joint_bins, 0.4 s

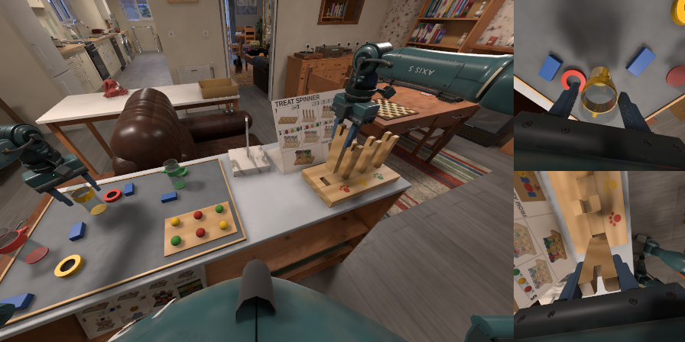R joints 109 36 -107 69 -74 90 -82, 569 -261 1066, 0 0 -100, -93 -38 0, 44. L joints 57 70 -52 70 -102 91 -132, 463 548 930, 2 -2 -100, -78 62 -3, 64. Torso joints 413. Base. Camera 113 0 1347, 74 0 -67, 0 -100 0

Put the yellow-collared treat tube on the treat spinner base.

128 128 128 128 128 128 128 79 128 128 128 128 128 128 128 55 128 128 128 128
